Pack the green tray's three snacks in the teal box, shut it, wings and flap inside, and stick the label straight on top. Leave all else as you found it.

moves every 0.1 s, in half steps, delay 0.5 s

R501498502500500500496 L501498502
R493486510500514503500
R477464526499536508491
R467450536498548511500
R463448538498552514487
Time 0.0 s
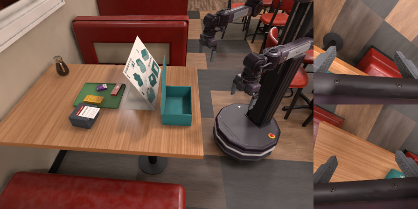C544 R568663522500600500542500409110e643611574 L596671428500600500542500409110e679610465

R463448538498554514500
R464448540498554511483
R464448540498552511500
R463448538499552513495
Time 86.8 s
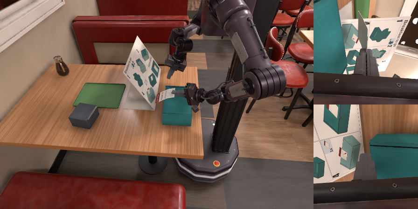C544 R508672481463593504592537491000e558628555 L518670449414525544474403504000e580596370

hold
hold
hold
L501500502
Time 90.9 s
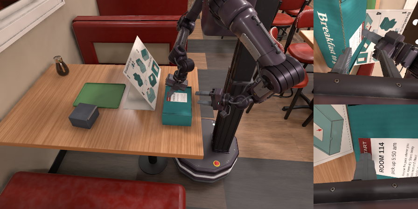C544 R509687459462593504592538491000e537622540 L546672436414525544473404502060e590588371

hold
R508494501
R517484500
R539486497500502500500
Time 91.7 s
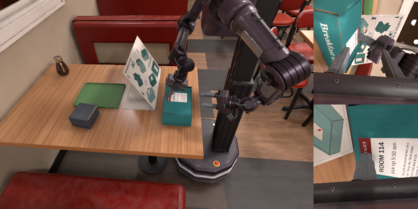C544 R509687459463593504592538491000e538622540 L548669431413525544474404502060e590586370

R500504500
R506492501
R514482500
R538484498
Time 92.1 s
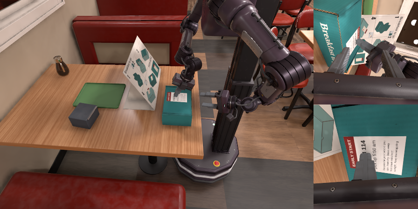C544 R518686458463593504592538490000e542624540 L548669431413525544474404502060e590586370

R557498497
R543512499
R517522500
R503518500
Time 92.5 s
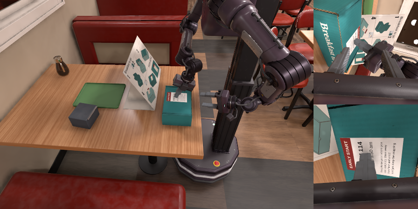C544 R519687458463593504592537490000e541624540 L548669431414525544474404502060e590586370

hold
hold
hold
R501476504
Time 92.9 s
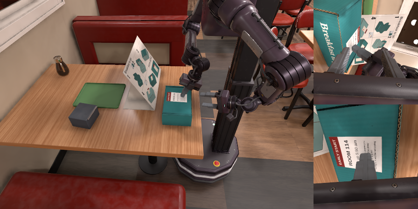C544 R528686457463593504592538490000e545626540 L548669431413524544474404502060e590586370

R499450516500500500520
R491446550
R485458586500500500540e548510569
R480464603e551504576
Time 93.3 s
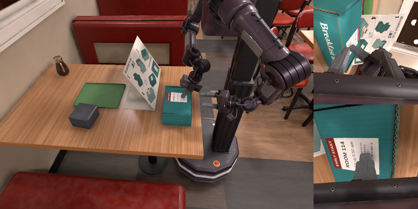C544 R528688457462593504592538490000e544625539 L548669431413525544474404502060e590586370

R480466603500500500540 Le494504499
R478466601501500502540
R481468594501500502534
R488480560
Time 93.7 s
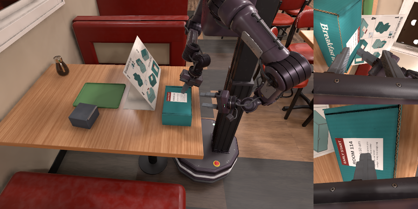C544 R527679464463593504592537490000e553628549 L548669431413524544474404502060e590586370

R498494521
hold
hold
hold
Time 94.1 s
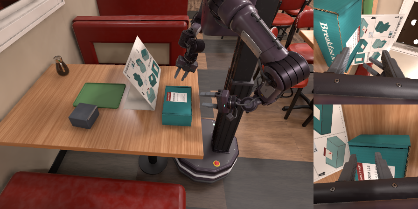C544 R523672483463593503592537490041e562627561 L548669431413525544474404502060e590586369

hold
R485510472500500500460
R466520441500500500460
R458524427500500500460
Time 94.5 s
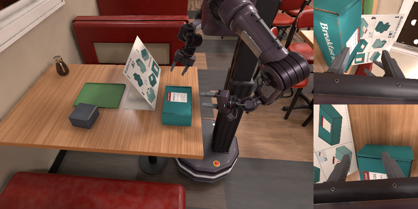C544 R521670491463593503592538490060e566626567 L548669431413525544474404502060e590586369

R458524427500500500460
R460524430500500500460
R465526437
R478540459
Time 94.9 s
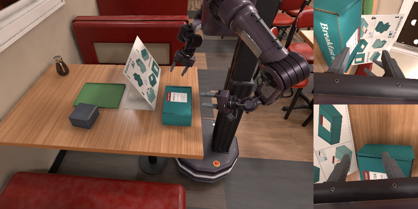C544 R519672486463593504592538490060e561627561 L548669431413525544474404502060e590586369

R491550484
R499546498
R501532502
R502516503
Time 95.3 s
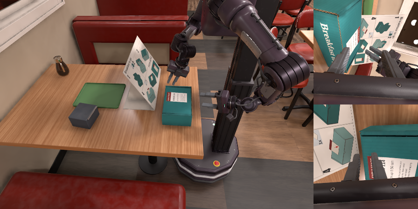C544 R510677470463593505592538490020e547626548 L548669431413525544474404502060e590586369

hold
hold
hold
R505478507
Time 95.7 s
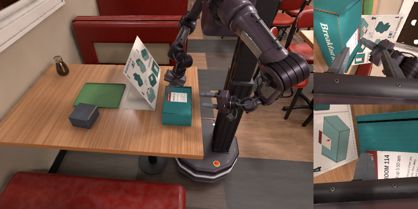C544 R507686466463593505592538491000e539623547 L548669431414525544474404502060e590586369

R505450514499500498520
R511446536
R522460558501500502540
R526468568
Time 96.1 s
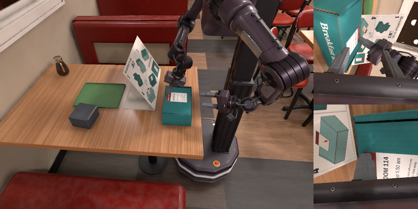C544 R507687466462592504592538490000e538622547 L548669431413525544474404502060e590586369

R524468569500500500540
R523470567500500500531e568506538
R524472561e564502531
R515482538e538500519
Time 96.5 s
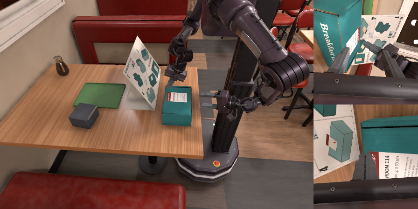C544 R509679471463593503592537490008e546626550 L548669431414525544474404502060e590586369

Re513500505
hold
hold
R501500502
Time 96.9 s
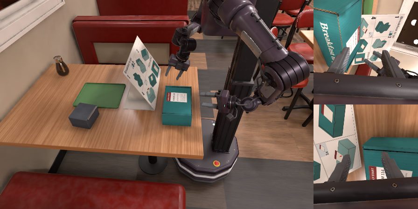C544 R514672485463593503592537490060e559627560 L548669431413525544474404502060e590586369

hold
hold
hold
hold
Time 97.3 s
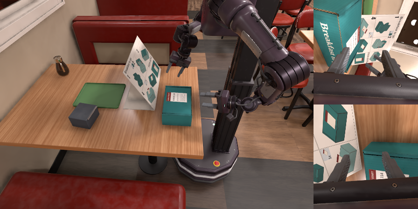C544 R515670488463593504592538490060e564627562 L548669431413525544474404502060e590586369

hold
hold
hold
hold
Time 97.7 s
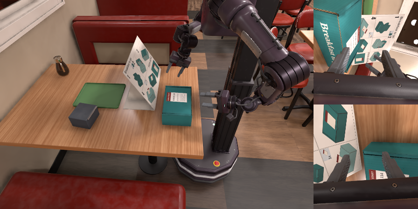C544 R515670488463593504592538490060e564627562 L548669431413525544474404502060e590586369

hold
hold
hold
hold
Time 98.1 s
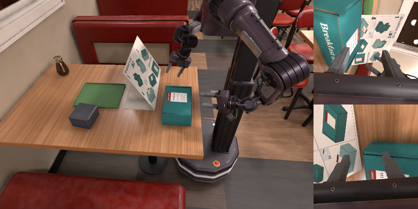C544 R515670488463593504592538490060e564627562 L548669431413525544474404502060e590586369

done
